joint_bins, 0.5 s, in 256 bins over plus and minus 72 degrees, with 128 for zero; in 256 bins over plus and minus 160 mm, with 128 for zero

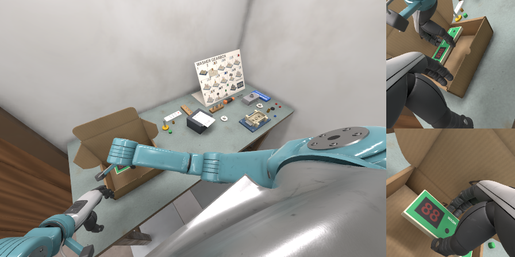R joints 36 -1 -50 92 -5 -89 50, 488 14 107, 0 0 -100, 100 0 0, 51, tips 16 13 124, 21 79 125, 4 80 125. L joints 1 19 -21 139 18 -90 5, 341 136 131, 0 1 -100, -87 50 0, 73, tips 15 -3 124, 21 -90 125, 4 -91 125. Torso joints 370. Base. Head -35 49. Camera 112 -46 623, 54 -38 -75, -58 -82 0

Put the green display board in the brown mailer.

123 128 126 117 124 142 132 97 128 128 127 128 128 128 128 128 128 128 128 128 128 128 128 128 194 128 128 128 128 128 128 128 128 128 128 128 128 128 128 128
